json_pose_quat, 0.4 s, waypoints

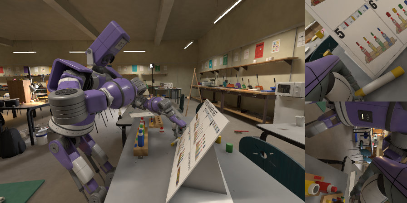R 359 -14 1026, 33 72 -61, -90 43 2, 0, tips 14 38 124, 18 49 125, 6 43 69, -10 42 61. L 592 9 836, 0 0 -100, -94 35 0, 3, tips 15 -33 124, 16 -59 126, 6 -44 66, -10 -41 58. Base. Camera 568 -798 1181, -16 97 -15, 99 16 -1
{"right": {"position": [0.359, -0.014, 1.026], "rotation": [0.367, -0.477, 0.761, 0.242], "gripper": 0.000, "thumb": [0.014, 0.038, 0.124], "index": [0.018, 0.049, 0.125], "middle": [0.006, 0.043, 0.069], "ring": [-0.010, 0.042, 0.061]}, "left": {"position": [0.592, 0.009, 0.836], "rotation": [0.001, 0.571, -0.821, 0.000], "gripper": 0.003, "thumb": [0.015, -0.033, 0.124], "index": [0.016, -0.059, 0.126], "middle": [0.006, -0.044, 0.066], "ring": [-0.010, -0.041, 0.058]}, "base": [0.000, 0.000, 0.000]}

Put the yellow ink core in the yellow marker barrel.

{"right": {"thumb": [0.014, 0.042, 0.122], "index": [0.018, 0.051, 0.125]}, "left": {"position": [0.592, 0.009, 0.839], "gripper": 0.000, "thumb": [0.016, -0.043, 0.122], "index": [0.017, -0.051, 0.123], "middle": [0.007, -0.045, 0.063], "ring": [-0.010, -0.042, 0.056]}}
